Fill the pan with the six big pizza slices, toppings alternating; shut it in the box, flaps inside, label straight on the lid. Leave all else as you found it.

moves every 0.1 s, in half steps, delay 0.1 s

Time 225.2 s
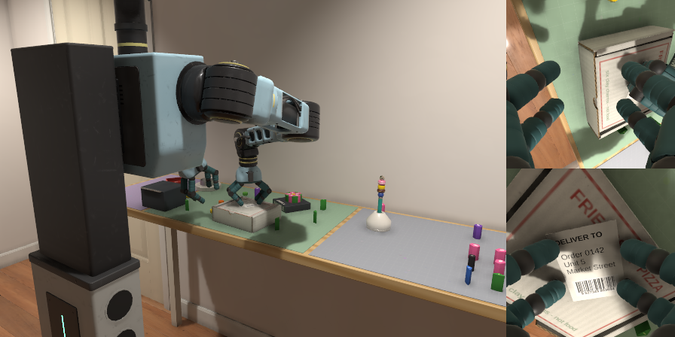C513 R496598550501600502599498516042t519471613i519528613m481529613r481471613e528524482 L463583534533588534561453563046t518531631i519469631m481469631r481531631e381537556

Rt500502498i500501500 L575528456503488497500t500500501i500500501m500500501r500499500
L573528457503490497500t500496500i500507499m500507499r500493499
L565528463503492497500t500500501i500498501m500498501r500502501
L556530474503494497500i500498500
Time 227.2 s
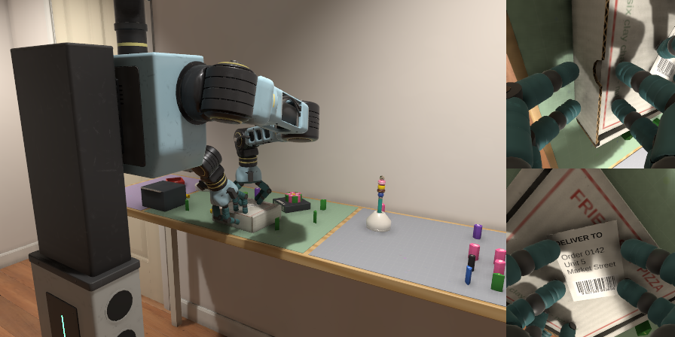C513 R496598550501600502599498515042t519471613i519529613m481529613r481471613e528524482 L485599526532585541553448567026t518527630i519484629m481484628r481527630e405549547

R501506496501528501500 Lt500498501i500493502m500493502r500496500
R501506496500530503500m500497498 Li500493501m500494501r500497500
R501506496500528503500 Lt500498500i500495501m500495501r500497500
Rt500503498m500496497 Lt500498500i500496501m500496501r500498500
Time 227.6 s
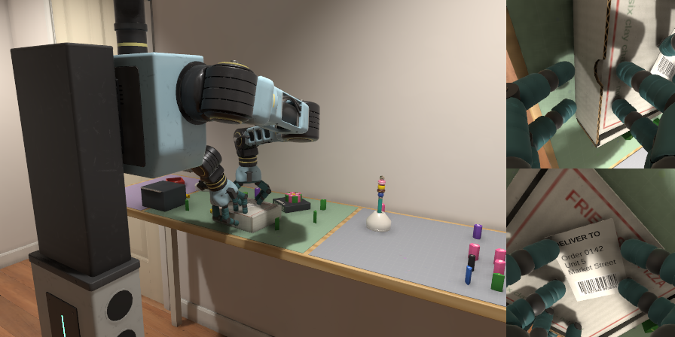C513 R496598549502600502600498507042t519471613i519529613m481531614r481471613e528524482 L485599526532585541553448567033t519528631i519479630m481479630r481528630e405549547

R500508497m500495496 Li500497501m500497501
Lt500498500
Rt500503497m500494496 Li500498500m500498500
Rt500504497m500494495
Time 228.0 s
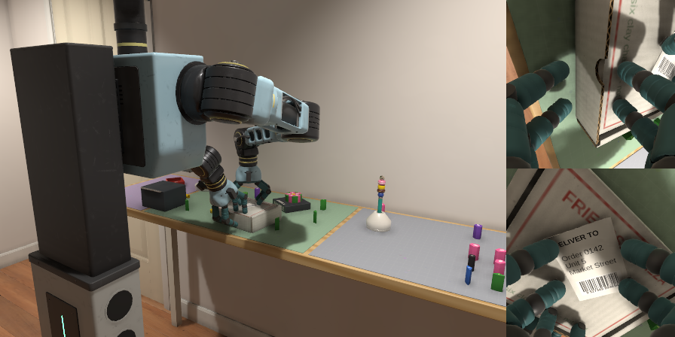C513 R496598549502600502600498502042t519470614i519529613m481531614r481471613e528524482 L485599526532585541553448567038t519529631i519475631m481475631r481528630e405549547

Lt500497500i500501500m500501500r500496501
R501506499500508503500m500493495 Lt500495499i500504499m500504499r500494500
R499502499500506503500 Lt500494499i500506499m500506499r500492499
R503498500500502500500m500501500 Li500504499m500504499
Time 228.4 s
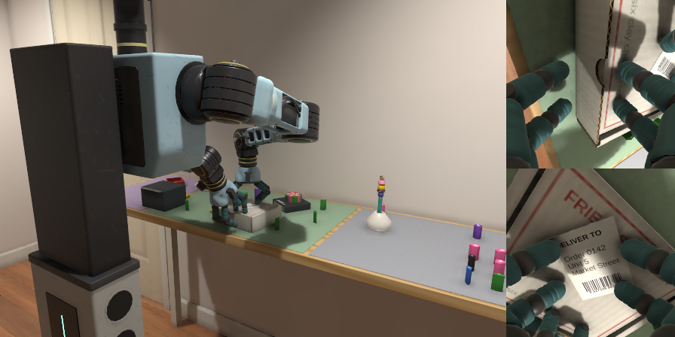C513 R495599549501600502600499500040t519472612i519528613m481525610r481471613e528525482 L485599526532585541553448567036t519529631i519477630m481477630r481528630e405549547

R506494500500500500500m500503502 Lt500495500i500501500m500501500r500494500
R506492500m500504503 Lt500497500i500498500m500498500r500496500
R504492499500500500500t500501499 Li500497500m500497500r500497500
R503492500t500501500 Lt500498500i500497501m500496501r500497500
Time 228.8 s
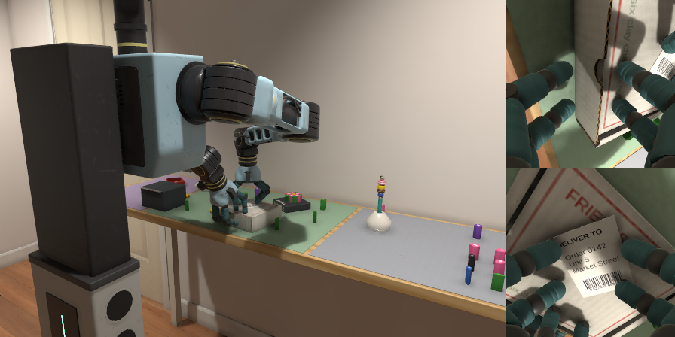C513 R495598549501600502600499501040t519473612i519529613m481528612r481471613e528524482 L485599526532585541553448567035t519529631i519478630m481478630r481528630e405549547

R503494500 Li500497501
R503496500501500501500 Lt500497500i500499500
Rt500500501 Lt500496500m500501500r500496500
Li500501500r500495500
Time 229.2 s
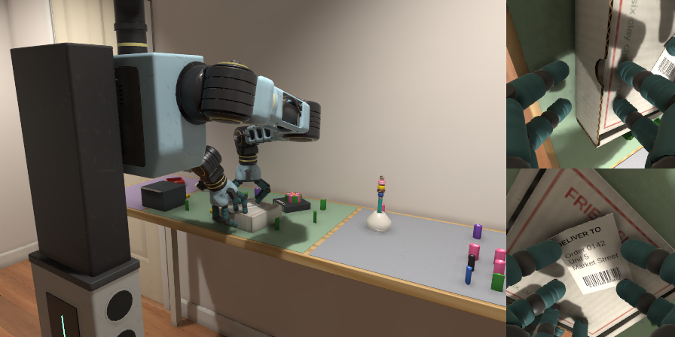C513 R495597549501600502600499501040t519473612i519529613m481529613r481471613e528524482 L485599526532585541553448567038t519529631i519475631m481475631r481529630e405549547

R501498501500500500500 Li500502500
Rt500499500
Li500501500
Lt500497500i500499500m500499500r500496500
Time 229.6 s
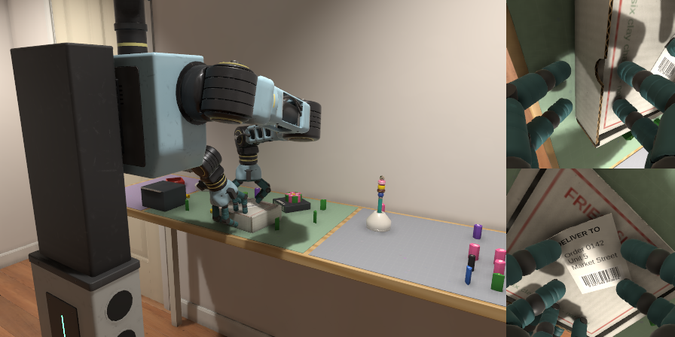C513 R496597549501600502600499501041t519472613i519529613m481529613r481471613e528524482 L485599526532585541553448567036t519529631i519477631m481476631r481528630e405549547

R500500500 Li500498500r500497500
Lt500498500i500497500m500498500
R501500501500496503500 Lr500498500
R504500504499486504500 Li500499500r500497500
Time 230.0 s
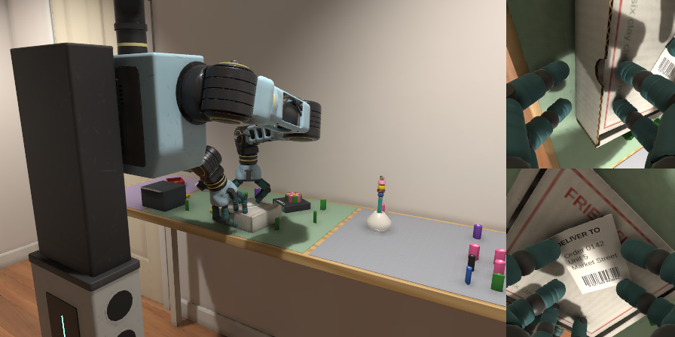C513 R496597549501600502600499502041t519472613i519529613m481529613r481471613e529524482 L485599526532585541553448567039t519529631i519474631m481474631r481529630e405549547

R506500506499478507500 Lt500496500i500502500m500502500r500495500
R504500507499474507500 Lt500493499i500506499m500506499r500491499
R506502508500472508500 Li500507499m500507499r500490499
R504502507500470508500t500499500 Li500504499m500504499r500491499
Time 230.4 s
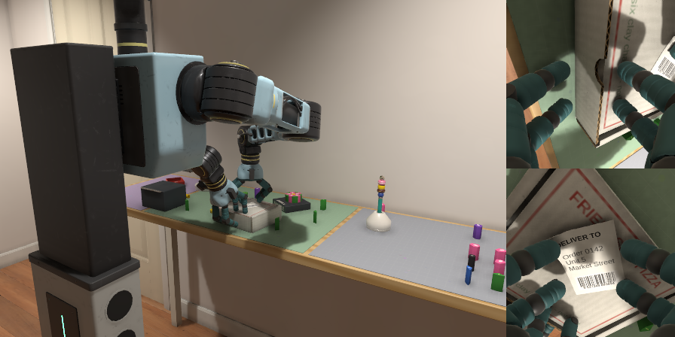C513 R496597550497600501599503513041t519471613i519529613m481529613r481471613e528524482 L485599526532585541553448567035t519529631i519477630m481477630r481528630e405549547

R504500507499470510500 L499512499t500496500i500499500m500499500r500494500
R504500507497470509500 Lt500497500i500497500m500497500r500496500
R503500506497476506500t500499501 Lt500498500i500496501m500496501r500497500
R503500503 Li500496501m500496501r500497500
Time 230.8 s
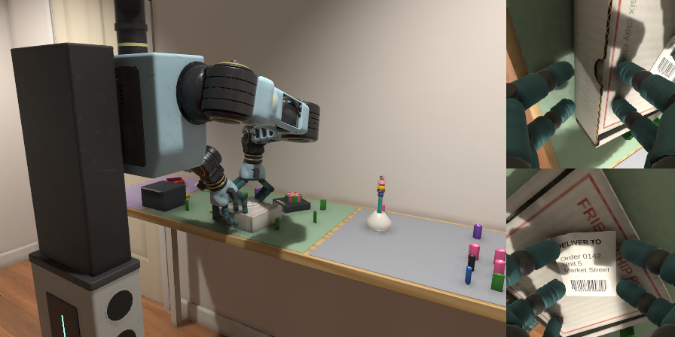C513 R497597552492600499595508530041t519471613i519529613m481529613r481471613e528524482 L485599526532585541553448567034t519529631i519478630m481478630r481528630e405549547

Lt500498500r500498500
hold
hold
Rt500501499 Lt500495500i500502500m500502500r500494500
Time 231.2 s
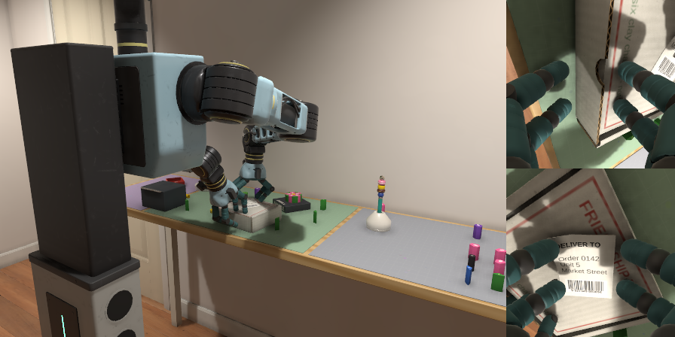C513 R497597552491600499594509534042t519470614i519529613m481529613r481471613e527524483 L485599526532585541553448567038t519530631i519475631m481475631r481529630e405549547

Li500503499m500503499r500493499
R501500499499498501500 Lt500494499i500504499m500504499r500492499
R501500499496498504500 Li500502500m500502500r500494500
R501500499493496504500 Lt500496500i500499500m500499500r500495500
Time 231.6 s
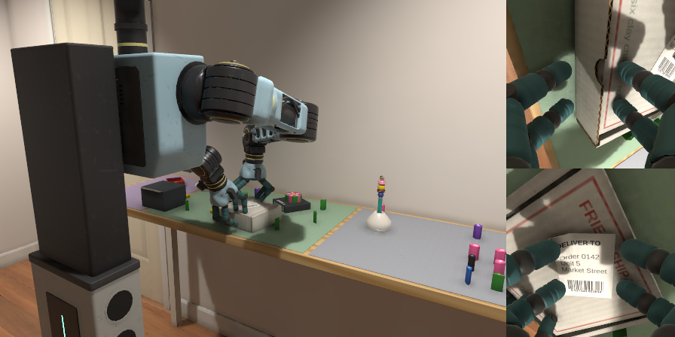C513 R497597552491600498593510534041t519471613i519529613m481529613r481471613e527524483 L485599526532585541553448567034t519529631i519478630m481478630r481528630e405549547

R501500499490496504500 Lt500497500i500497500m500497500r500497500
R500498500490496504500i500499500m500499500r500501500 Lt500498500
R499500499t500503499i500496499m500496499r500504499 Li500497500m500497500r500498500
R497500497496498501500t500504499i500494498m500494498r500506498 Lt500497500i500499500m500499500r500496500
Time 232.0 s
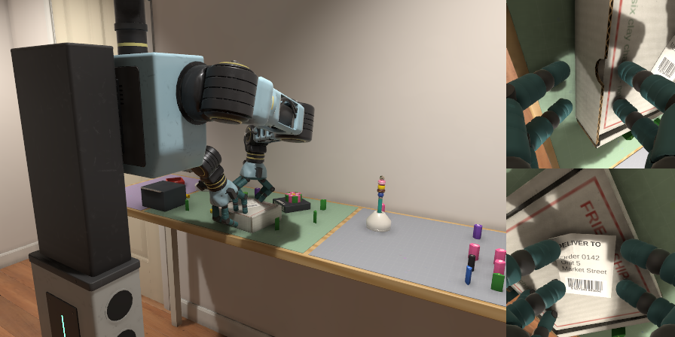C513 R497597552488599493593513535041t519472613i519528613m481528613r481472613e524525484 L485599526532585541553448567038t519529631i519475630m481475630r481529630e405549547

R497502497t500505498i500492497m500493497r500507497 Lt500494500i500503500m500503500r500493500
R496502496t500503499i500496498m500496498r500504498 Lt500492499i500508499m500508499r500489499
R496502496t500503498i500496498m500496498r500504498 Lt500491498r500488498
R496502496t500499498i500503499m500503499r500497499 Lt500493499i500503499m500504499r500491499
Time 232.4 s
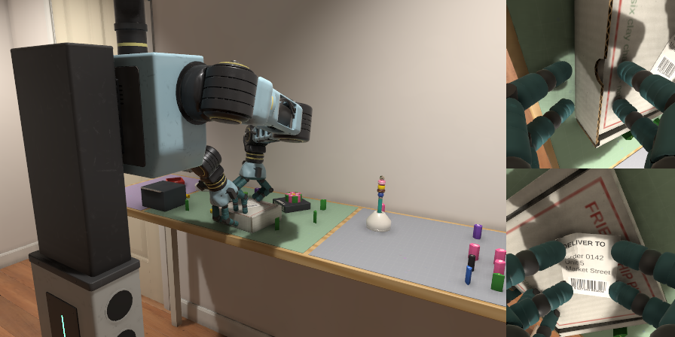C513 R496597552488599491592514536030t519476611i519522610m481522610r481478610e523525485 L485599526532585541553448567032t519528631i519480630m481480630r481528630e405549547

Lt500495499i500498500m500498500r500494499
R497500497 Lt500497500i500496501m500496501r500496500
R497498497 Lt500498500i500495501m500495501r500497500
Li500496501m500495501r500497500
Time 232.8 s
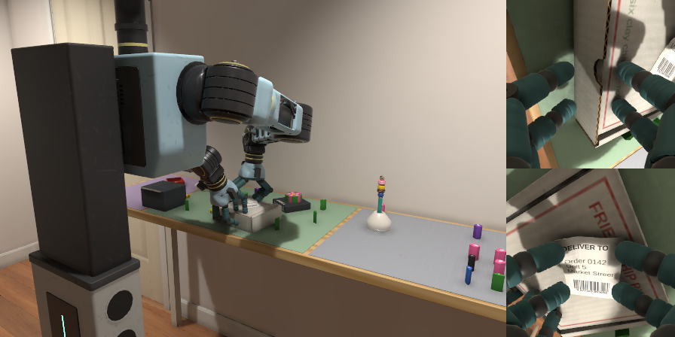C513 R495597551488599491592514536034t519475609i519524610m481525610r481475609e523525485 L485599526532585541553448567033t519528631i519479630m481479630r481528630e405549547

Lt500498500i500496500r500498500
Rt500499500 Li500497500
Lt500496500i500499500m500499500r500496500
Lt500494499i500504499m500504499r500492499
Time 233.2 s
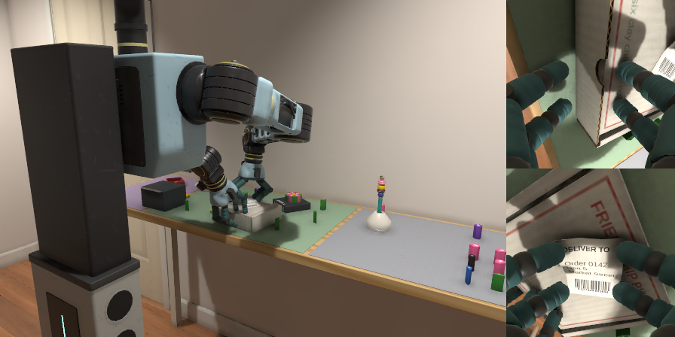C513 R495597551488599492592514536034t519475609i519525610m481525610r481475609e523525485 L485599526532585541553448567039t519529631i519474630m481475630r481529630e405549547

Lt500492499i500507499m500507499r500490499
Li500507499r500489499
Li500504499m500503499r500491499
Lt500495500i500499500m500499500r500494500
